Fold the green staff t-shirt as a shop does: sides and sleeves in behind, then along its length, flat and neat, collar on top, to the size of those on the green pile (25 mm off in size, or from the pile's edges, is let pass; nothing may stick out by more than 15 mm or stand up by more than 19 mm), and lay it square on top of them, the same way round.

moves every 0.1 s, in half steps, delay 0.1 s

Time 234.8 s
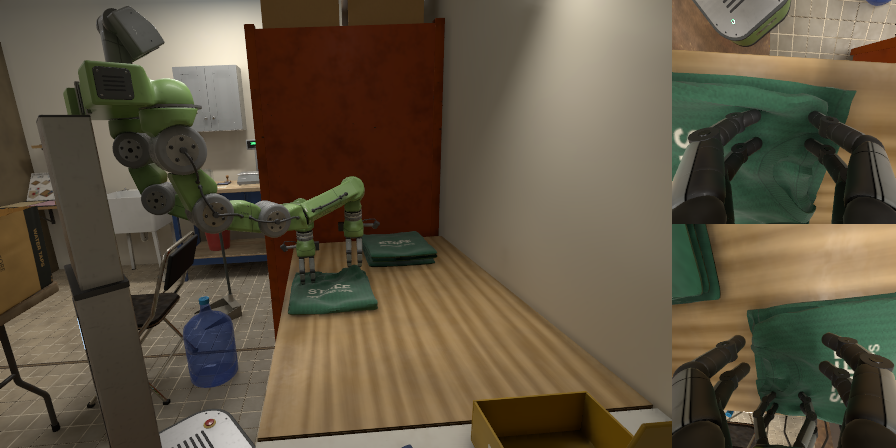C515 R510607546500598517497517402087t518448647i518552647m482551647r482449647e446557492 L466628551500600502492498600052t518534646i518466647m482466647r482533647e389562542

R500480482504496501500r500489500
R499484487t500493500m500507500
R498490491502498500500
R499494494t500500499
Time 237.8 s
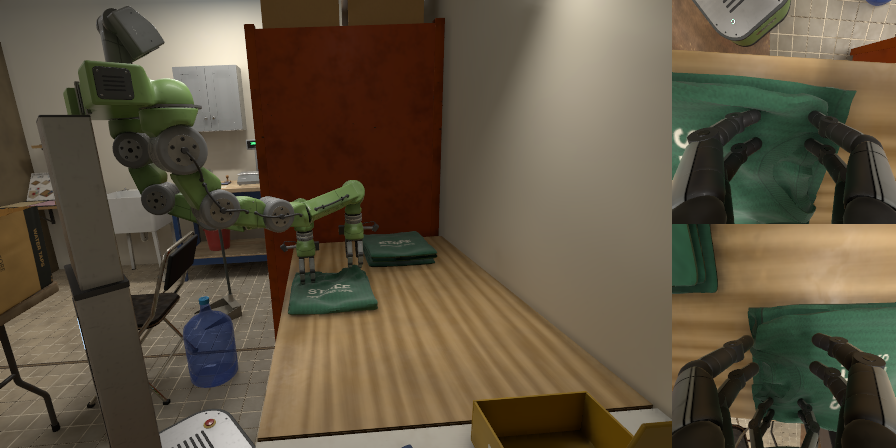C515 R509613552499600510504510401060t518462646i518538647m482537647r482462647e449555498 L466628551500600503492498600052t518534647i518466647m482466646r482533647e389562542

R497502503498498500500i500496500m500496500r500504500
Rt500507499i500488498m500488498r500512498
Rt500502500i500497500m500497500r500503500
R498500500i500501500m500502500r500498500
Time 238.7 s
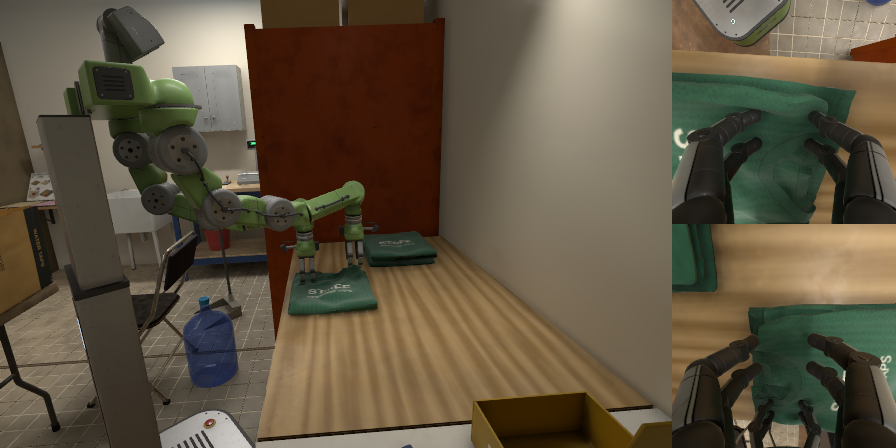C515 R509614552499600509505509401053t518465647i518535646m482535646r482465646e449554499 L466628551500600503492498600052t518534647i518466647m482466647r482534647e389562542

R497508497498500500500 L496494499e502504500
R495512497t500497500i500503500m500503500r500497500 L498490500t500503500i500496500m500496500r500503500e504502501
R493516496498500500500 L498490498t500503500i500496500m500496500e504498499
R493520496496500499500t500498500i500503500m500503500r500497500e500500502 L499490496i500495500r500503500e504498499
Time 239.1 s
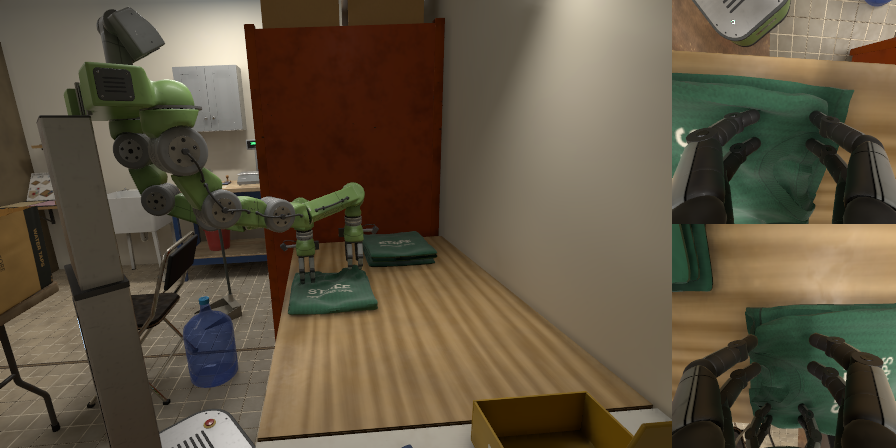C515 R509616552499600508505508400058t518463647i518537646m482537646r482463646e449556499 L466627551500600503492497600056t518536647i518464647m482463647r482536647e388563542

R495522495t500498500m500503500e499496504 L495496495t500502500i500497500r500503500
R497520497498500498500i500502500r500498500e502498502 L497498493t500502500i500498500m500498500r500503500
R497518497498500498500e501502504 L497498493t500502500
R496518499498500500500e503504505
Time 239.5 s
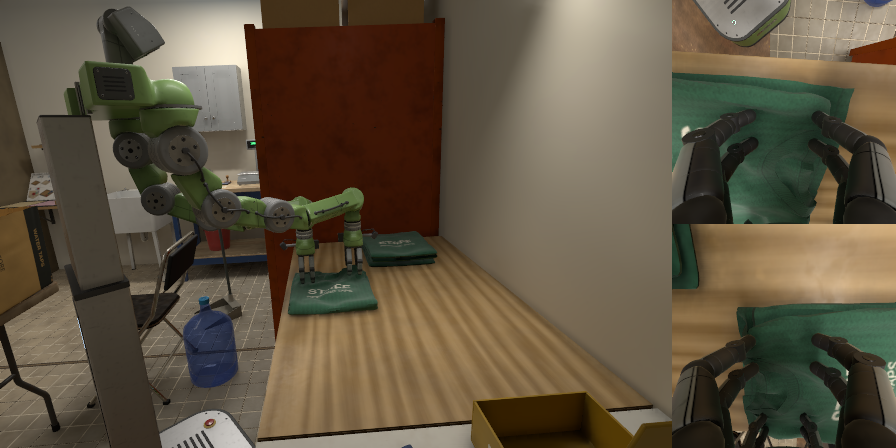C515 R508621551499600506505506400062t518461647i518539646m482539646r482461646e448556499 L466626550500600503492497600062t518539647i518461647m482461647r482539647e388563541

R498518500498500500500 L498500498r500501500
R496520499 L498502500
R496518499 L498506500
R498514498 L496508499
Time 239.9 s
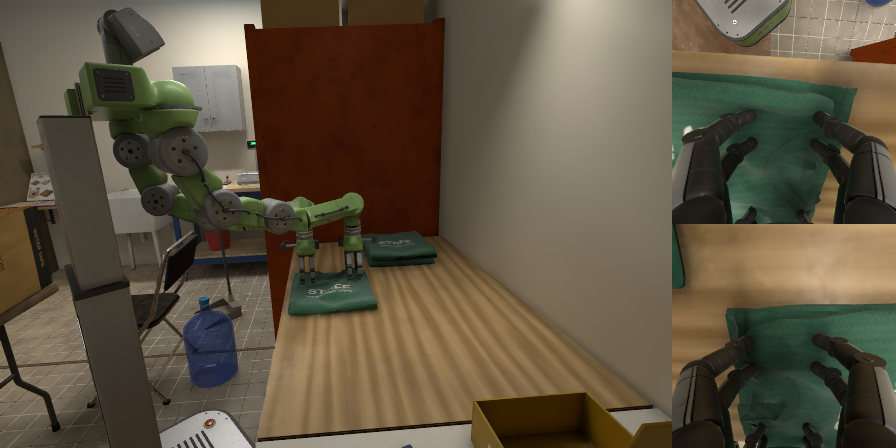C515 R508626551499600505505505400063t518461647i518539646m482540646r482461646e448557500 L466627550500600503492497600063t518540647i518461647m482460647r482540647e388563541

R498512498498500500500 L498508500
R498510500 L498506500
R496508499 L498506500
R496506499 Li500499500
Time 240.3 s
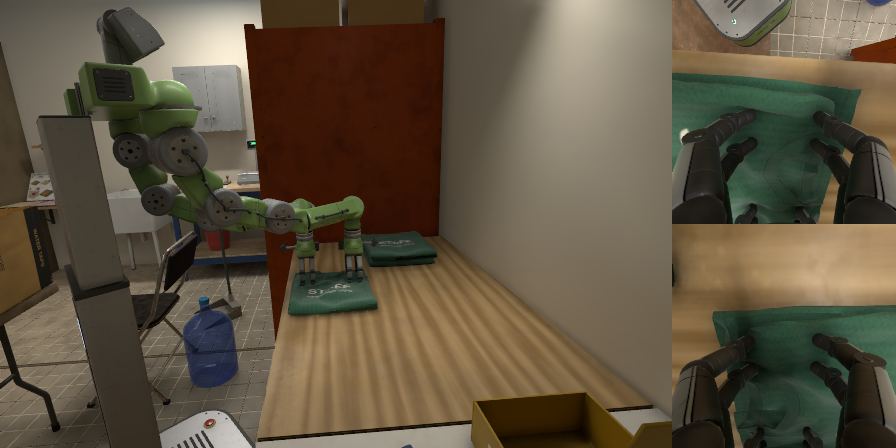C515 R508628551499600504505504400063t518461647i518539646m482540646r482461646e449557500 L466628550500600503492497600063t518540647i518461646m482460647r482540647e389564541

hold
Rm500501501 L498504502
hold
hold
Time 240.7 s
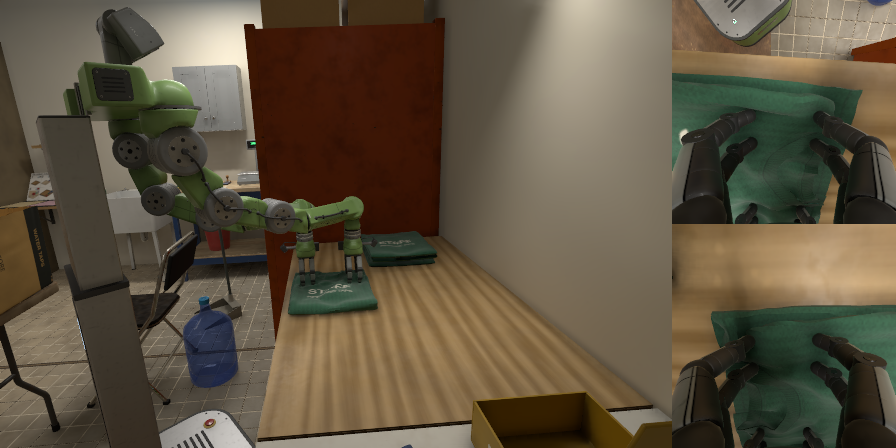C515 R508628551499600503505503400063t518461647i518540646m482540646r482461646e449557500 L466628550501600502492498600063t518540647i518460646m482460647r482540647e389564541

R498506498t500502500i500498500m500498500r500502500 Lt500498500i500501501m500502500r500498500
Rt500504500i500494500m500494500r500506500 Lt500495499i500506499m500507499r500493499
Rt500508499i500488499m500488499r500512499 L498504500t500491499i500513499m500513498r500487498
Rt500510498i500485498m500485498r500515498 Lt500488498i500518497m500517497r500483497
Rt500508499i500489499m500488499r500510499 Li500513499m500512499r500489499
Rm500493500 Lt500495500i500507500m500506500
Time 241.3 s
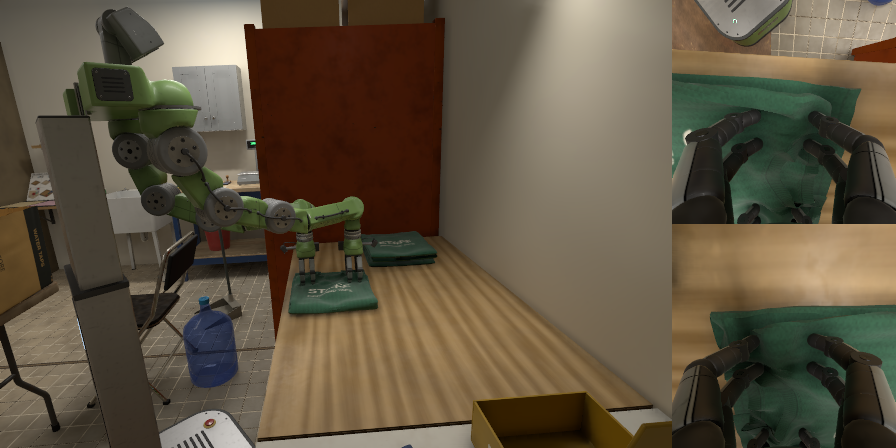C515 R508628551499600503505503400044t518469645i518529645m482530645r482472645e449557500 L466628550500600502492498600042t518530645i518472645m482473645r482526645e389564541

Rt500500501i500500501m500498501r500500501 L496502501t500500501i500500501m500499501r500502501
R496504499t500496501i500505501m500503501r500495501 L496502501t500505501i500494501m500493501r500507501
Rt500494501i500508501m500506501r500492501 Lt500507501i500490501m500490501r500511501
Rt500494501i500508501m500506501r500492501 Lt500507501i500490501m500490501r500509501
